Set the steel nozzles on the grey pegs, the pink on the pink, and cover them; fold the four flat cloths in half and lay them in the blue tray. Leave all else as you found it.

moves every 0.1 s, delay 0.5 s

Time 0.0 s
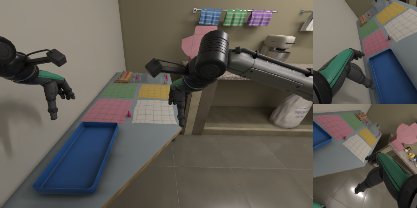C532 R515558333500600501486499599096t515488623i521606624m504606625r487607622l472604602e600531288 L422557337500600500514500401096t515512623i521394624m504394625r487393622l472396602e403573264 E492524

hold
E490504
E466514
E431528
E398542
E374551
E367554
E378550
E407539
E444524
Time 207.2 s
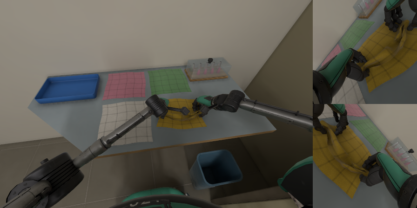C549 R553629349499600501462498592027t515529623i521570625m504571625r487566622l472568609e618554266 L508630345500600502480502402027t517465621i520428625m504418624r488411621l472410609e437589266 E491546

Lt500515498
Lt500505499i500502500m500502500r500502500l500499500
Lt500491501i500503500r500505500l499501500
Lt501476502i500509501m500505500
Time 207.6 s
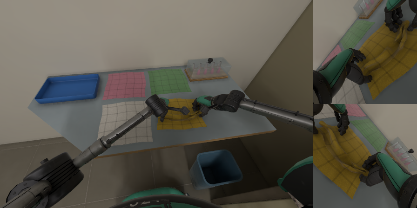C549 R553629349499600501462498592027t515529623i521570625m504571625r487566622l472568609e618554266 L508630345500600502480502402071t515493625i521408626m504408626r488408621l472407608e437589266 E491546

Lt502466499i500514500m500509499r500503500l500502501
Lt502468498i500513500m500508499r500502500
Lt502474496i500509498m500507499r500505500l500505500
Li500510498m500512499r500510500l500510500
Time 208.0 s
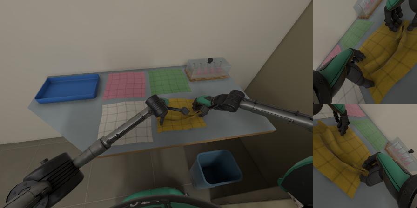C549 R553629349499600501462498592027t515529623i521570625m504571625r487566622l472568609e618554266 L508630345500600502480502402082t515505624i521409626m504408625r488408621l473409608e437590266 E491546

Lt500497499i500507499m500511500r500514500l500513500
Lt499504501r500514500l500512500
Lt499506502m500504501r500510500l500510500
Lr500506500
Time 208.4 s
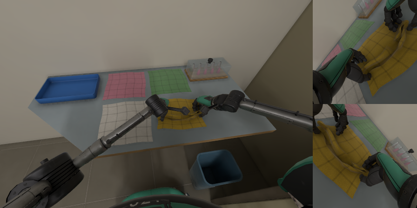C549 R553629349499600502462498592027t515529623i521570625m504571625r487566622l472568609e618554266 L508630345500600501480501402041t516476624i521423626m504417625r488413621l472411609e437589267 E491546

Lm500502500r500504500l500504500
Lt499503501m500502500r500503500l500503500
R501501499 L500499500
R501500499 L500497500
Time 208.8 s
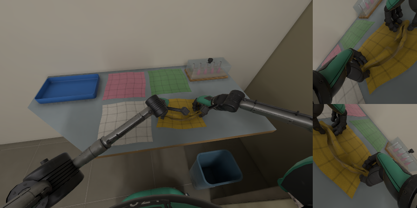C549 R553629349499600501462498592027t515528623i521570625m504571625r487566622l472568609e618554266 L508630345500600502480502402027t516470622i521429625m504428624r488429621l472427609e437590266 E491546

R500498499 L500496500m500501500r500501500l500501500
R500497500 L500495500m500501500
R501497502t500503500i500497500m500498500 L500496501t500496499i500503500m500502500r500501500l500501500
R503498505t501511498i500494499m500497500 Lt501489497i500507499m500504499
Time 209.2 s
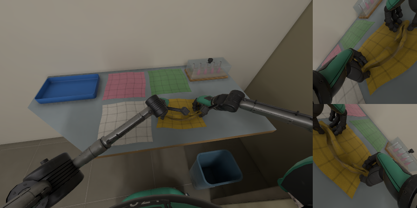C549 R553629349499600501462498592027t515528623i521570625m504571625r487566622l472568609e618554266 L508630345500600502480502402027t515472624i521430625m504430625r488435621l472433609e437590266 E491546

R502499505t501516496i500491498m500495499r500499500 L500499502t501485496i500509499m500505499r500501500l500501500
R501499503t500499501i500498500m500498500r500496500l501496500 Lt500501501i500499501m500502500r500503500l500504500
Rt499497502i500498501m500496501r500495500l501495500 Lt499504503i500500502m500503501r500504500l500506500
Rr500495500l500495500 Lt499504503i500501501m500503501r500505500l501506500
